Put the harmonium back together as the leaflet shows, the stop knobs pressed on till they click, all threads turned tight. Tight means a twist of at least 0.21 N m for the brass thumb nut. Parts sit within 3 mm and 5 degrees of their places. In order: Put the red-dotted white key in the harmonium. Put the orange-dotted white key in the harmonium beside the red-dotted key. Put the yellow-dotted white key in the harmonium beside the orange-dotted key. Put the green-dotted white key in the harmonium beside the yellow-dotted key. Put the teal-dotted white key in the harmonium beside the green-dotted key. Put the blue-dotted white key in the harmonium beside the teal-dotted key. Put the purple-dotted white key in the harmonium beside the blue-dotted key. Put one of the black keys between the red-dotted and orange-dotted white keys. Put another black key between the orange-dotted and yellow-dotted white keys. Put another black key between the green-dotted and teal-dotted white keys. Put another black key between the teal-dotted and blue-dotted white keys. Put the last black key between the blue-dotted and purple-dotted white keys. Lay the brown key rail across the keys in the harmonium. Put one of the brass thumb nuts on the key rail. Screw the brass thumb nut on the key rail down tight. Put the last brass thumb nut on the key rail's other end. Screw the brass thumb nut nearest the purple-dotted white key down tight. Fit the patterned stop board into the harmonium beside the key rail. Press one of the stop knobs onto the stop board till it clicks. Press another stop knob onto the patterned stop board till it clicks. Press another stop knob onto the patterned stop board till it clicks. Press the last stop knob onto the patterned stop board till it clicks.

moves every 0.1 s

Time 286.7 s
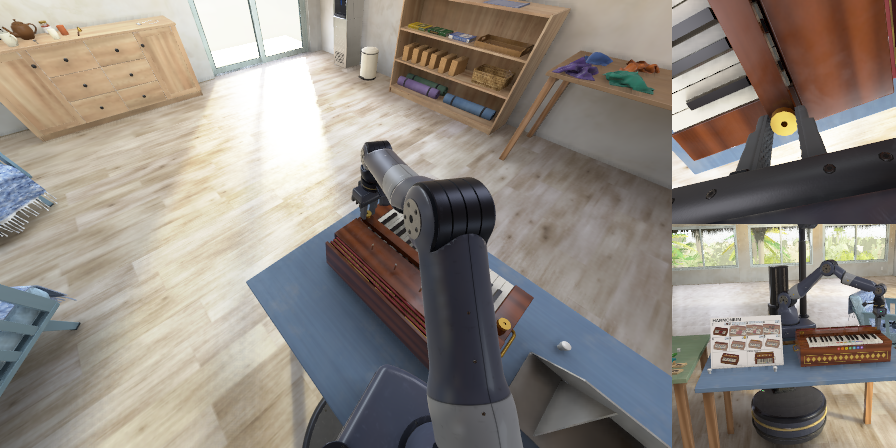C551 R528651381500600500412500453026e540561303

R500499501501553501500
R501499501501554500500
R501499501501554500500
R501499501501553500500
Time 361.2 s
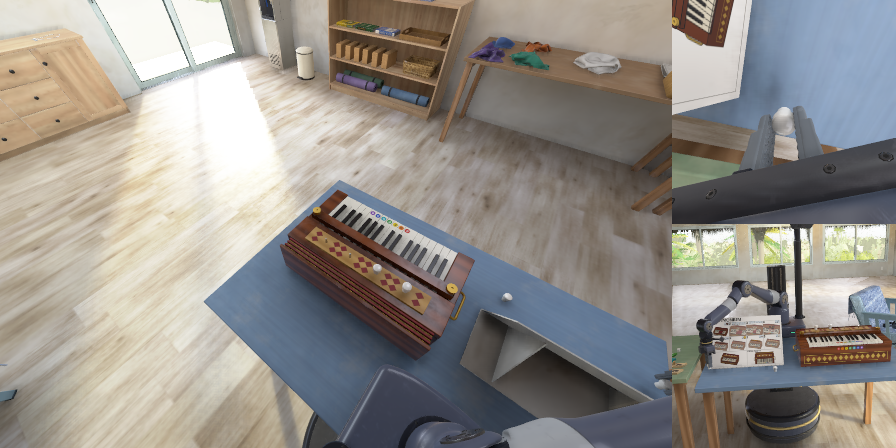C551 R708680266500600500511500599022e635583249

R485465505500493500500
R480462507500489501500
R475454509500486501500
R471449511500484500500
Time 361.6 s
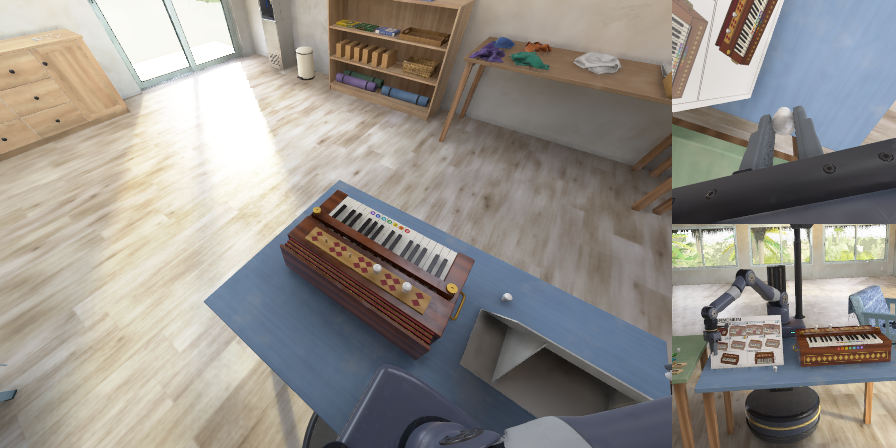C551 R699662269500600500493500600022e627568249

R466447513500482500500
R463451514500482501500
R457458517500482501500
R450465520500482500500
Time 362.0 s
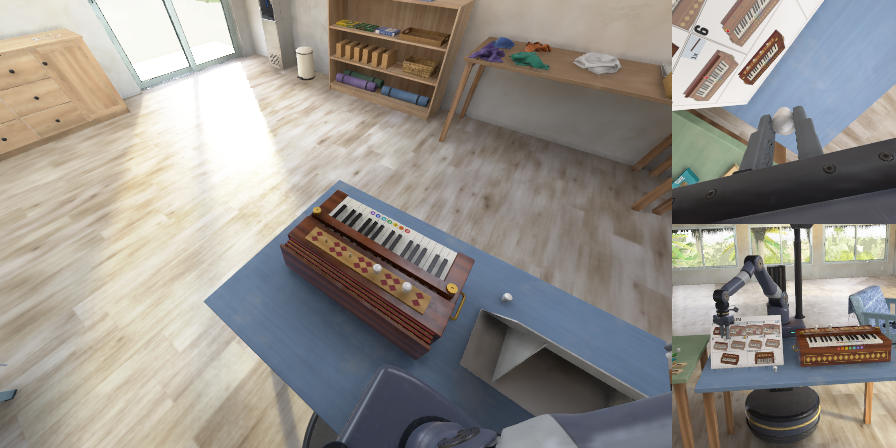C551 R682643276500600500466500594022e612549250

R446476522500483500500
R444486523500485501500
R441494524500486501500
R442498523500487501500
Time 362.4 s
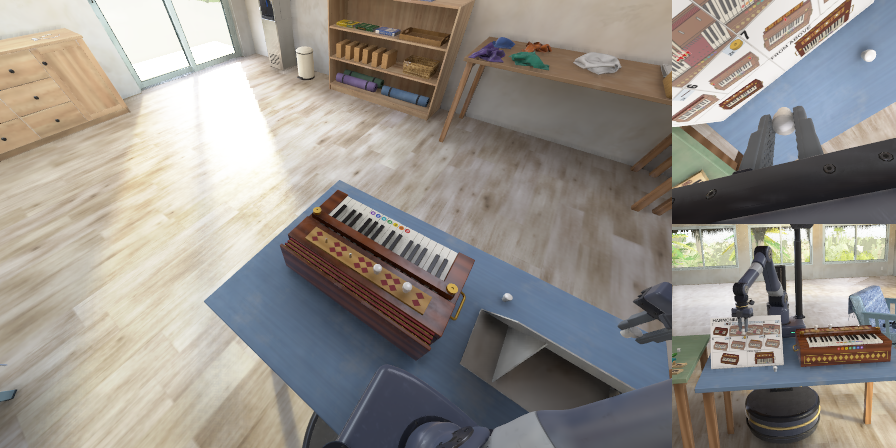C551 R658637286500600500446500584022e595536252

R441499523500487501500
R441500524501487500500
R442500524501487500500
R442499524500487501500
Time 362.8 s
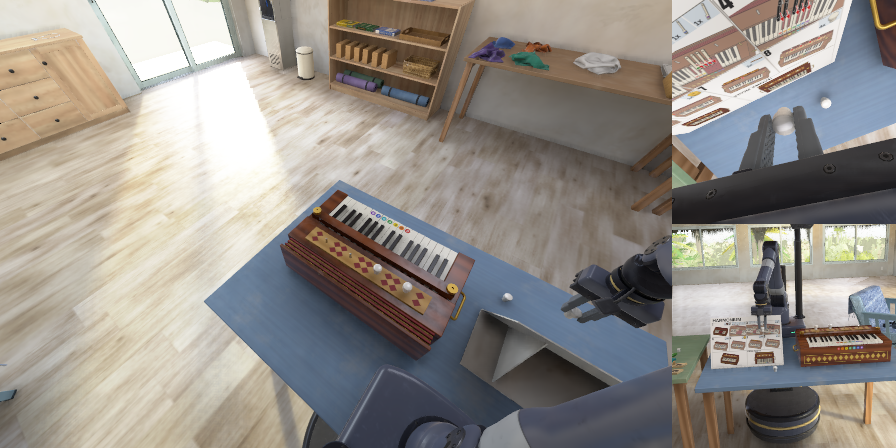C551 R633637296501600500431500572022e581530252

R441499524500487501500
R441500524500487501500
R441500524500487501500
R442499524501488501500
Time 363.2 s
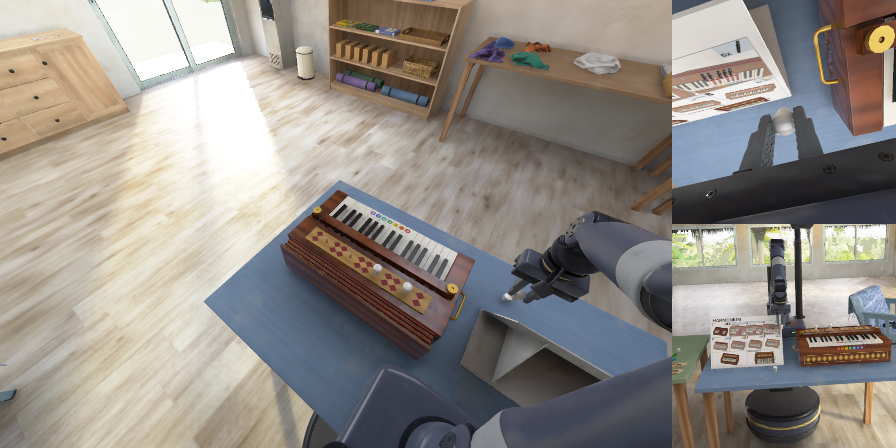C551 R607637307500600500418501557022e569527252

R442499524501488500500
R441500524500487500500
R441500525500487501500
R442499524501487501500
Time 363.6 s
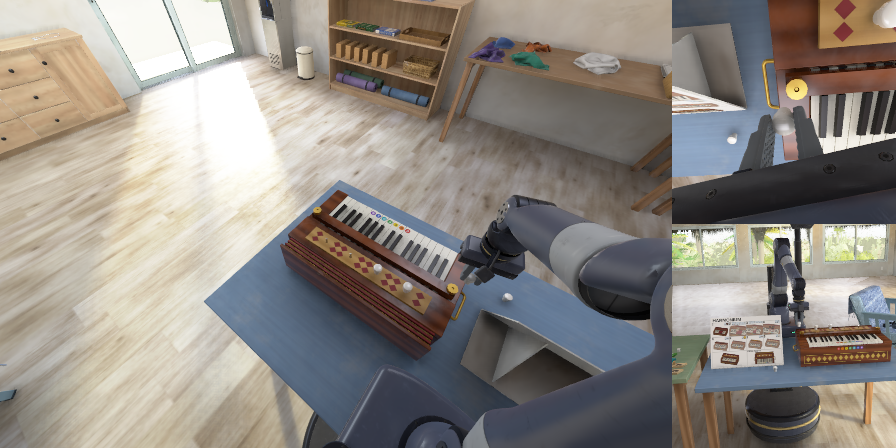C551 R582637317501600500408501540022e561526254

R441499524501487501500
R442499524500487501500
R441500525500487501500
R443500525500488501500
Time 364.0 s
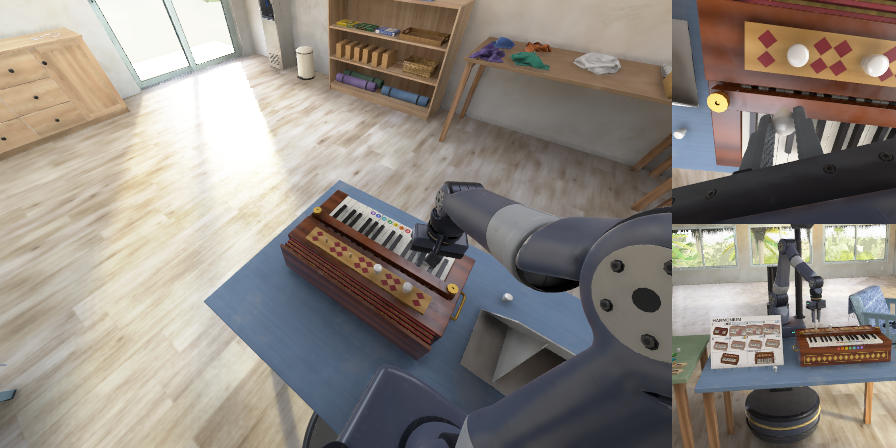C551 R556637327501600500402501522022e554527259

R444499524501488501500
R447499522501488501500
R457499518500491501500
R466499515500493501500
